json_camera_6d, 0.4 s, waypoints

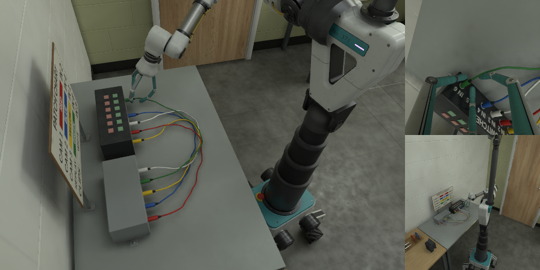R -284 -155 1249, -43 66 62, 53 74 -43, 33, tips 0 -22 200, 21 12 200, -19 11 200. Base. Camera 920, 4 -64 -77
{"arm": {"position": [-0.284, -0.155, 1.249], "rotation": [0.735, -0.143, 0.663, 0.527, 0.736, -0.425], "gripper": 0.033, "thumb": [0.000, -0.022, 0.200], "index": [0.021, 0.012, 0.200], "middle": [-0.019, 0.011, 0.200]}, "base": [0.000, 0.000, 0.000]}

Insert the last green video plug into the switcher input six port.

{"arm": {"position": [-0.281, -0.156, 1.248], "rotation": [0.735, -0.143, 0.662, 0.527, 0.736, -0.425], "gripper": 0.033, "thumb": [0.000, -0.021, 0.200], "index": [0.023, 0.012, 0.200], "middle": [-0.019, 0.011, 0.200]}, "base": [0.000, 0.000, 0.000]}
